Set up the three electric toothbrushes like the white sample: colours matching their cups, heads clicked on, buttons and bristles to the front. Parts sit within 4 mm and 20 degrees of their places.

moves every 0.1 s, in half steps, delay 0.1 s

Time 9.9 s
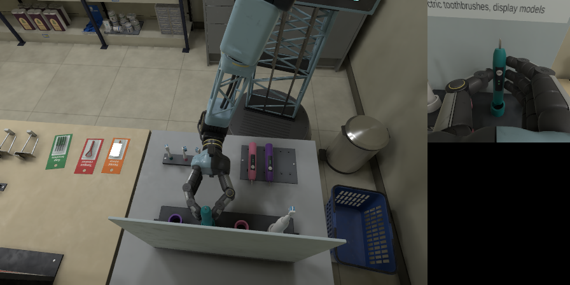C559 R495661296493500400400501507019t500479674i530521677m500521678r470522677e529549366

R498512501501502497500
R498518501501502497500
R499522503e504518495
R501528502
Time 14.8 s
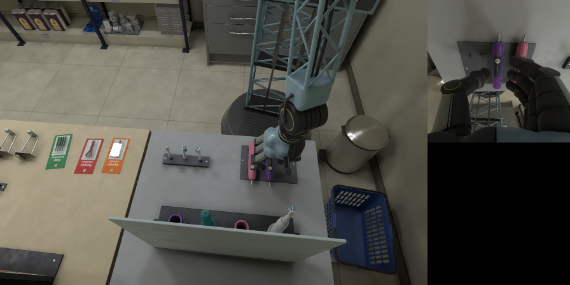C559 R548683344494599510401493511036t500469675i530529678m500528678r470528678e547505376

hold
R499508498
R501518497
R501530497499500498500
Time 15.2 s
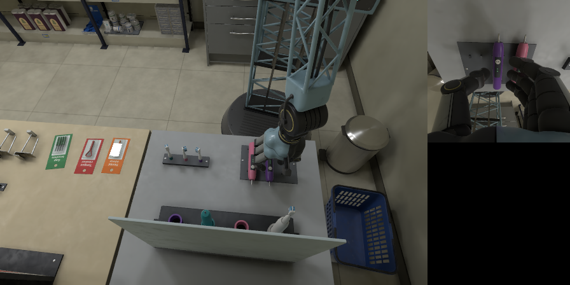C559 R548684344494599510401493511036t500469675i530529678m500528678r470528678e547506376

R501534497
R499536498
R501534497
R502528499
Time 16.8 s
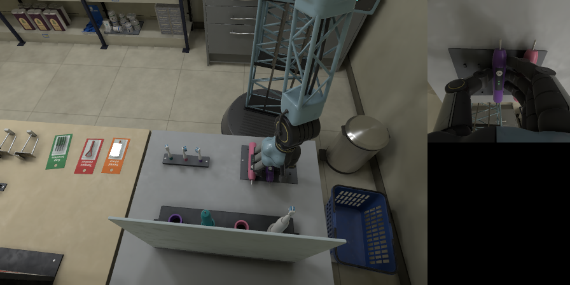C559 R548694343495599509401494511020t500478674i530521677m500522678r470522677e547515371

R496468500488498500500t500522491i500488496m500486495r500487496
R485454498479498501500t500521491
R466446495472498501500m500487496
R449448490466500502500t500519492r500489496
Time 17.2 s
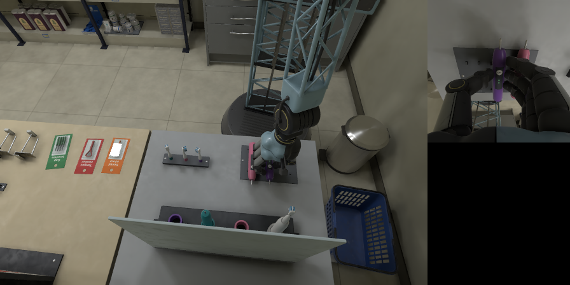C559 R547689343494600502401494510019t500479674i530520677m500521678r470520677e551508373

R432454486462500503500t500518493i500490497m500488496r500490497
R428458484460498504500e545476507
R426458483460498504500t500517493r500491497e536488501
R426458483459498502500i500491497m500489496e521498499
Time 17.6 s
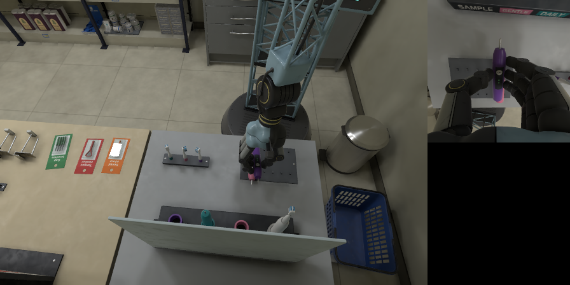C559 R533678339493596473401496511019t500479675i530520677m500521678r470520678e557500377

R423458482459498502500t500516494e502506496
R423460482458500505500r500492497e479512497
R423462480458500505500t500515494e462518496
R422468474458500505500i500492498m500490497e446528494
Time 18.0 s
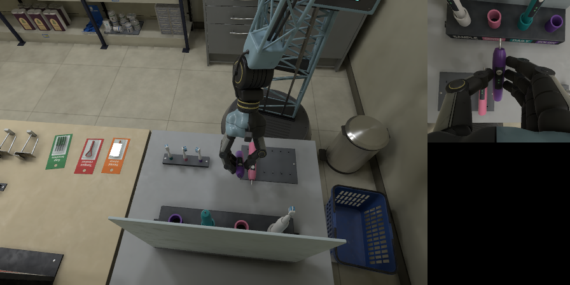C559 R518670335491585447401497511019t500479675i530520677m500521678r470520678e557500377

R421474465459498502500e438540492
R421480453459498502500e431550489
R418486445459498502500e427560489
R418488441457498503500e423568490
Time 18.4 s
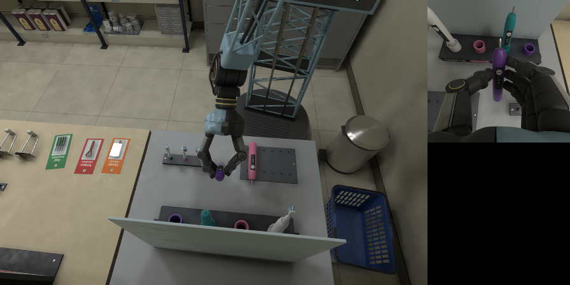C559 R502664326491567426401498511019t500479675i530520678m500521678r470520677e546506376

R417490439457498503500t500514495r500493498e422574492
R417488439457500503500e423576494
R418488438457500503500m500491497e423580499
R418490438457498503500t500513495i500493498e425584500
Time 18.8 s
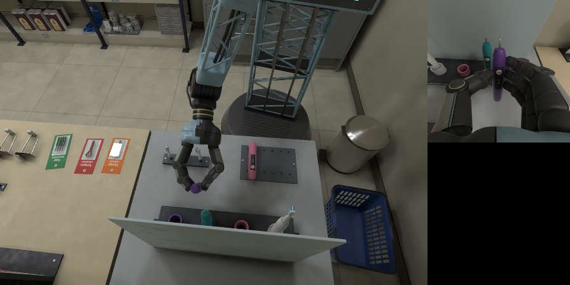C559 R486660314490543410401499510019t500478675i530520678m500520678r470520678e531519375

R427496440459498502500e430592502
R438504442459498502500e437596502
R459512450465500501500
R478516464475500502500
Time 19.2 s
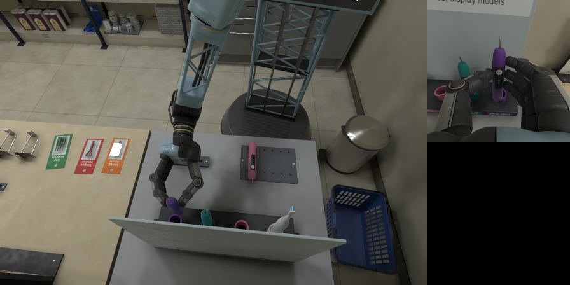C559 R472659302491517402400500509019t500478675i530520678m500521678r470520678e518536375

R492512479484502501500
hold
hold
R500502500500500500500
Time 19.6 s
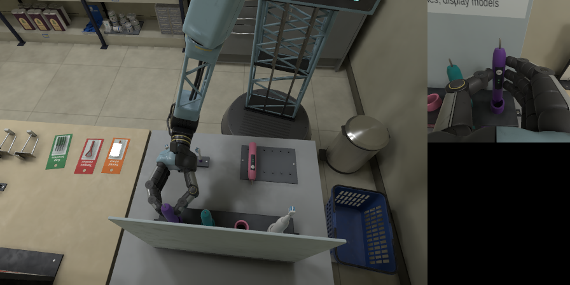C559 R470661298491507401400500509019t500478675i530520678m500521678r470520678e513546375

hold
hold
R501502502t500512496r500494498
R500506504500502500500
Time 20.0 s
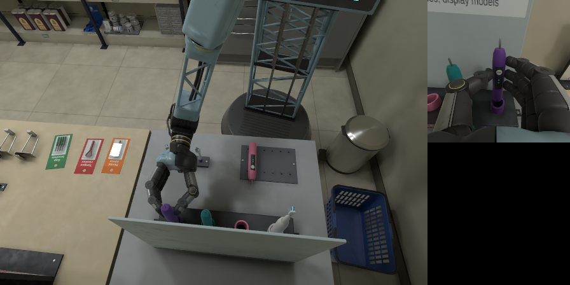C559 R470661298491507401400500509019t500478675i530520678m500521678r470520678e513546375

R499512506501504497500
R497518507501504497500m500492497
R499522506
R499528503500502500500
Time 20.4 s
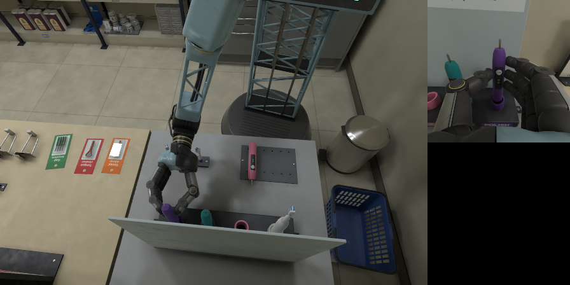C559 R470664299489508401401501511019t500478675i530520678m500520678r470520678e512548375

R500528500
R500530500
R500522500
R501516502t500509497i500496498m500494498r500496498
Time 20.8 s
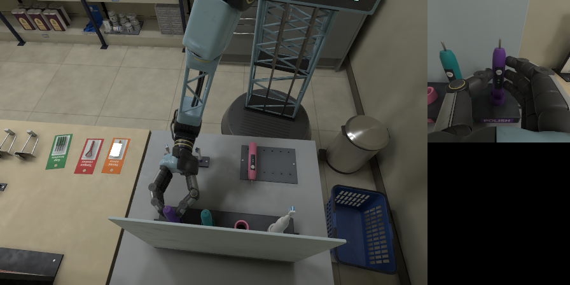C559 R470670299488508401401501512019t500478675i530520678m500520678r470520678e511553375

Rt500503499i500498499m500498499r500499499
R501502502t500499500i500501500m500501500r500501500
hold
Rt500499500i500501500m500501500r500501500
Rt500499500i500501500m500501500r500501500
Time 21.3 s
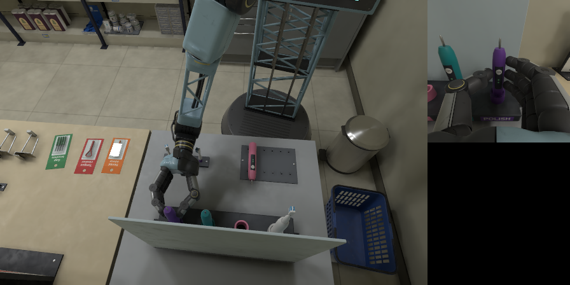C559 R470671299488508401401501512023t500476675i530522678m500522678r470522678e511555375

Rt500497500i500503500m500503500r500503500
Rt500493500i500507500m500507500r500506500
Rr500506500
hold
hold
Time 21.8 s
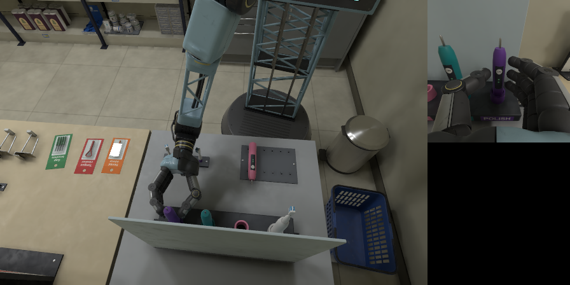C559 R470671299488508401401501512035t500470675i530528678m500528678r470527678e511555375

R502496511504500500500e510484496
R503490524511500498500m500499499r500501500e514468496
R511482540521500499500m500499499r500500501
R519480549529500498500m500499500
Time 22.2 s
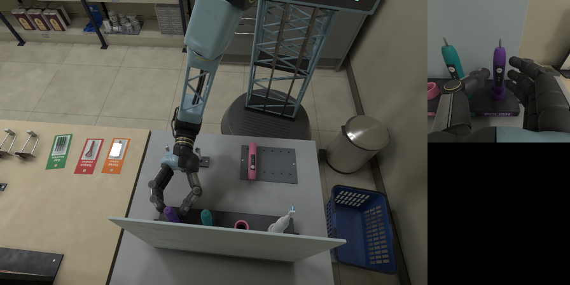C559 R470670302488513402401501512036t500469675i530529678m500529678r470529678e512552374

R535486551536502496500i500499500
R551496548538504497500
R563504543541504498500
R568508540544504498500e581418489
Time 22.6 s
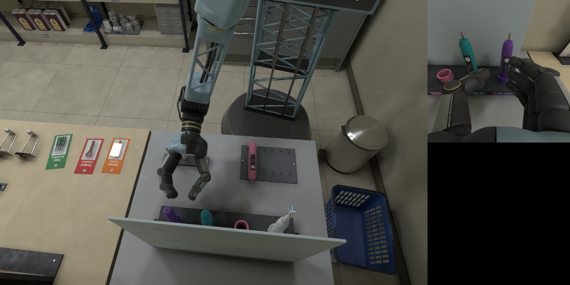C559 R478669313487536407401500514036t500469675i530528678m500528678r470529679e520536374

R569510542544504498500e582426491
R572512540544504498500e584430494
R569510539544504498500e580434499
R569510539544504498500e579436502
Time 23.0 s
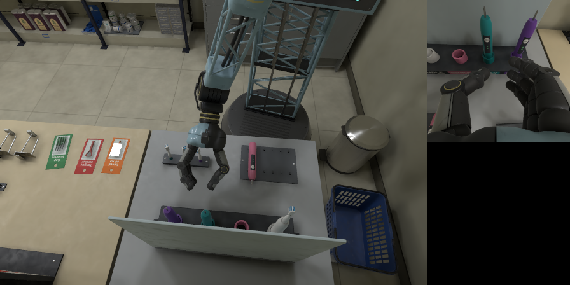C559 R492672321485561422401497516036t500469675i530528678m500528678r470529679e535521372

R569510539543504497500e569440508
R571512538543502494500e556444514
R569512539544500491500e536448520
R569512539544498491500
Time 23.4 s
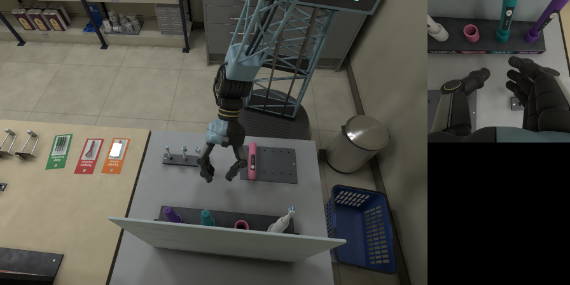C559 R506674329486580442402495517036t500469675i530528678m500528678r470529679e548509374

R568514537543498489500
R568514537543498489500
R563514536543498489500
R563514536540496489500
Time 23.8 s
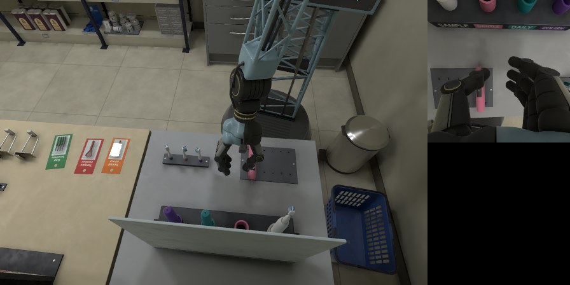C559 R519677338492594467401497514036t500469675i530528678m500528678r470529679e549501378

R558516532539496490500
R553520528539496490500
R541522519532498491500
R523520509522500493500e430536513
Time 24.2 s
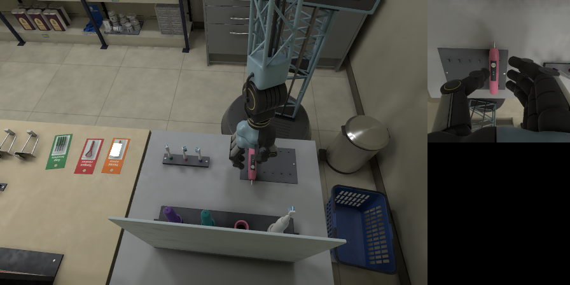C559 R531681345498600493401499512036t500469675i530528678m500528678r470529679e533501385

R512514504511500495500e458528505
Re477512505
R500500500
hold
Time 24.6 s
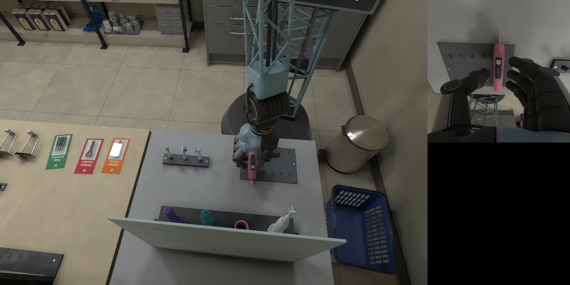C559 R533683346501600500401501512036t500469675i530528678m500528678r470528679e524506386

hold
R501508497
R501516494
R501528494500498500500
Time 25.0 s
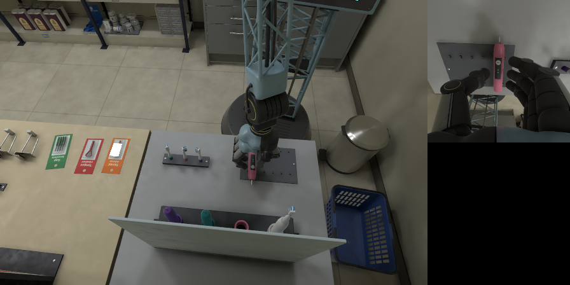C559 R533684346501600500401501512036t500469675i530528678m500528678r470528679e524506386

R501534494
R501536497
R500534500
R500526500
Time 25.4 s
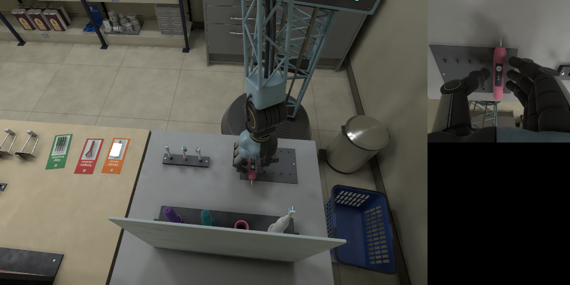C559 R533691345501600500401501511036t500469675i530528678m500528678r470528679e524511382

R500518500t500501500i500499500m500498500r500497499
R500510500t500504500i500496500m500495500r500494499
Rt500508500
Rt500504500i500496500m500495500r500495500
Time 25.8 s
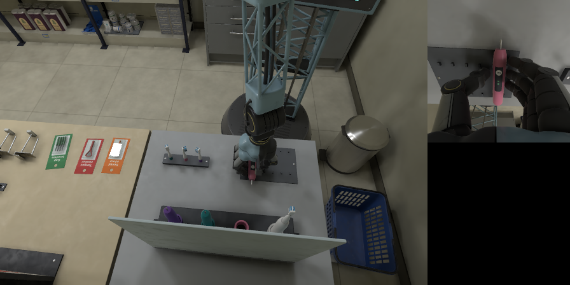C559 R533694345501600500401501511031t500471675i530526678m500525678r470525678e525515380

R500500500t500504500i500496500m500495500r500496500
Rt500504500i500496500r500501500
Rt500502500i500499500m500499500r500499500
Rt500512496i500495498m500494498r500493498
Rt500522490i500489496m500487495r500486495
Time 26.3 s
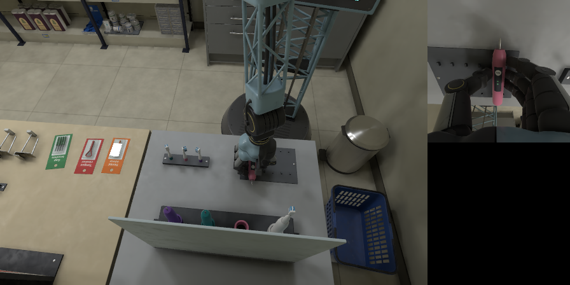C559 R533694345501600500401501511023t500476676i530522678m500522679r470524678e525515380

Rt500524489i500488495m500486494r500485495
R500494500498500501500t500522491i500488496m500485495
R501484502496500500500t500521491m500486495
R499470498488500500500
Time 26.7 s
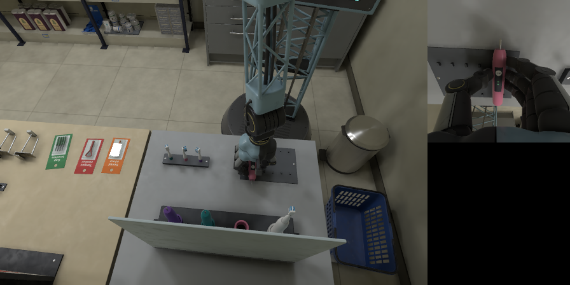C559 R533694345501600500401501511020t500478674i530521677m500521678r470522678e526515380

R496456493479500501500
R494454483473498503500
R494458471468498501500
R492466460463498502500
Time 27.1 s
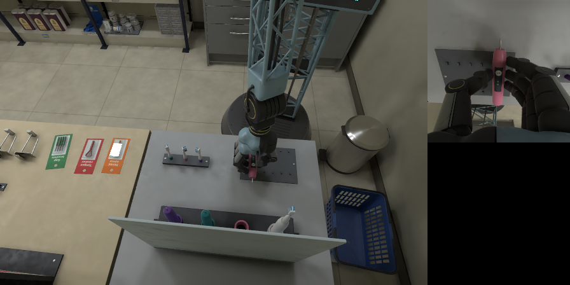C559 R532687343500599487401501510020t500478674i530521677m500521678r470522678e535506380

R487468456460500504500
R488468455460500504500
R487470454458498505500
R484472456458498505500
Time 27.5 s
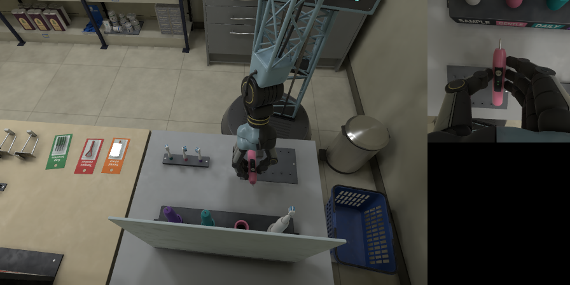C559 R531680334499592462400502509020t500478674i530521677m500521678r470522678e552503376

R483474454458498505500
R486474455457500503500
R486476455457500503500
R486474455459500502500
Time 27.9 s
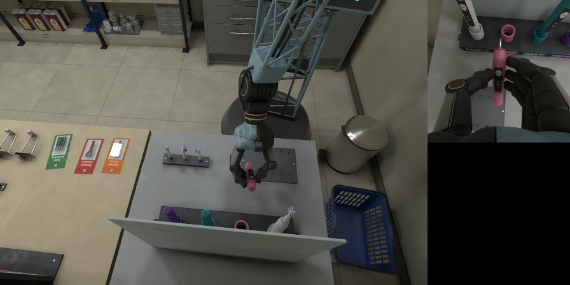C559 R528674324497578438400502507020t500478674i530521677m500521678r470522678e557508372

R487476454459498502500
R489476453457498503500e477552479
R486478452457498503500e476560477
R486476452457498503500t500520492i500489497e473562479
